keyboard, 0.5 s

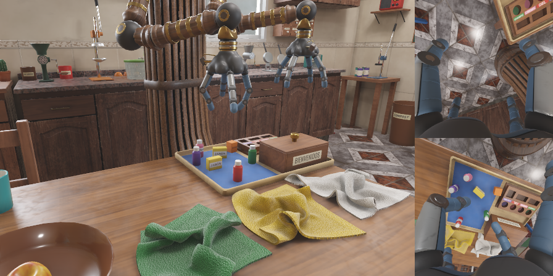R 68 192 972, 1 100 0, 100 -1 7, 75, tips 0 -54 179, 145 0 158, 0 41 179, -145 0 158. L 400 145 1264, 0 100 0, -68 0 -73, 195, tips 0 110 179, 110 0 179, 0 -110 179, -110 0 179. Base. Camera 389, 0 30 95, 100 0 0

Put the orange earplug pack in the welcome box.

R> d6 f13 w13 e13 x27 thumb 0 8 -2 middle 0 -6 -3
